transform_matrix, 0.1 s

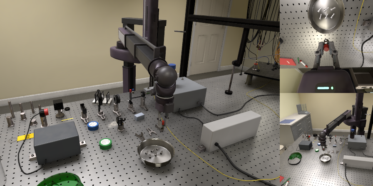R 711 838 201, 1 0 -100, -91 41 -1, 14. Camera 1282 1195 630, -70 -58 -41, -64 76 1
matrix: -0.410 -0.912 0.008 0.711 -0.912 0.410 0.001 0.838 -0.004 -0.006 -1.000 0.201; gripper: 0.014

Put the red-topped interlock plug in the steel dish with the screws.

matrix: -0.409 -0.912 0.007 0.710 -0.912 0.410 0.001 0.838 -0.004 -0.006 -1.000 0.181; gripper: 0.000
